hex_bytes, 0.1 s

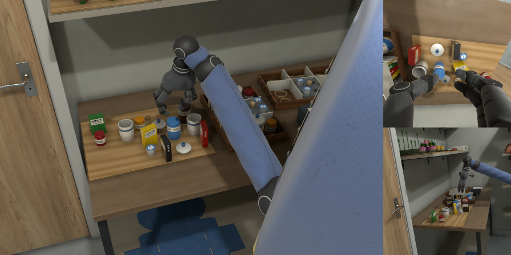R -78 820 1130, -20 96 20, -93 -12 -35, 34, tips 0 -29 176, 15 28 178, -15 28 178. Base. Camera 1021, -1 63 78, 100 2 0

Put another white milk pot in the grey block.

7FE88C8387F381171DC5C800800800800800800800800800800800800
